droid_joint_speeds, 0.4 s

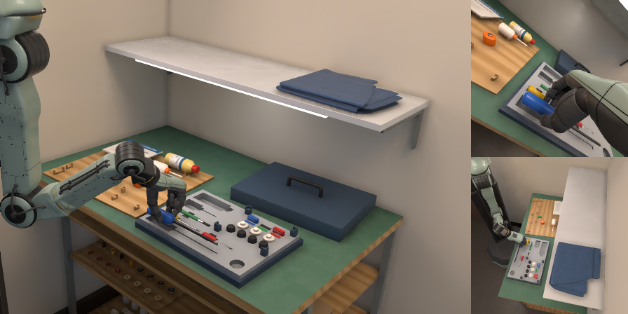R joints 13 -9 136 34 -100 -43, 430 49 871, 5 5 -100, 71 70 7, 26, tips 20 33 148, 31 78 150, 9 78 150, -14 52 67. Torso joints 611. Base. Camera 467 -1253 1625, 11 91 -40, 99 -9 6

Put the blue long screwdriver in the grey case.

[0.01, -0.04, -0.06, 0.00, 0.09, -0.03, 0.90, 0.000, 0.000, 0.000, 0.000, 0.000, 0.000, 0.000, 0.000, 0.000, 0.000, 0.000, 0.000, 0.000, 0.000, 0.000, 0.000]
